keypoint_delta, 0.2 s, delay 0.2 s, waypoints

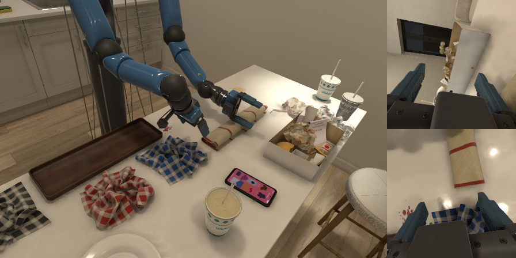R 54 549 701, 34 87 36, 73 0 -68, 94. L 281 541 781, 81 11 -58, -9 99 6, 93. Base. Camera 1560, 6 63 78, 100 -9 0

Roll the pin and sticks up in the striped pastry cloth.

R500499501500502499500502499 L505501495499506502500497501 B500500500
